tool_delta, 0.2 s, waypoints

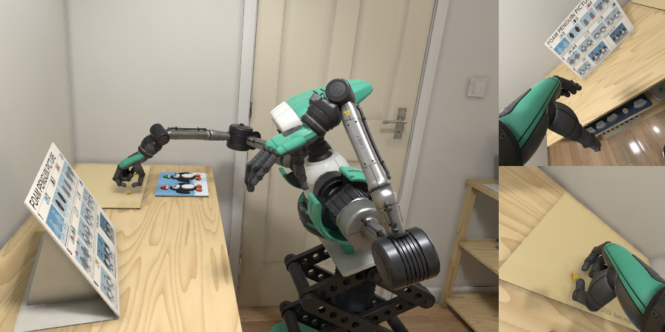R -388 532 1374, 1 100 0, -100 1 -7, 7, tips 17 31 107, 18 63 108, 6 43 74, -10 40 66, -22 39 59. L 79 289 823, -1 100 0, 99 1 13, 96, tips 15 12 123, 21 -106 124, 4 -106 125, -13 -107 122, -28 -104 102. Base. Camera 561, 2 29 96, 100 -7 0

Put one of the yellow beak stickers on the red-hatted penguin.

R500500504500500500501t500499499i500500500m500500500r500500500l500500500 L500500500 B500500500
